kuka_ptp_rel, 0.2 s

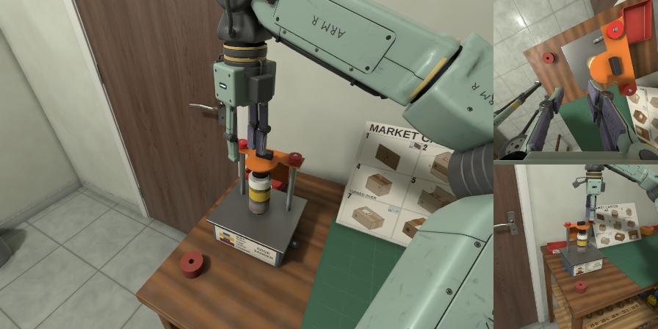R joints 35 122 -61 97 -52 110 17, 585 173 318, 0 0 -100, 87 -49 0, 42. Torso joints 618. Base. Head 22 35. Camera 238 32 545, 76 30 -58, 37 -93 0

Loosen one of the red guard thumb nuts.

PTP_REL {A1 1.15, A2 0.28, A3 -1.20, A4 -1.81, A5 -0.55, A6 0.03, A7 20.14}
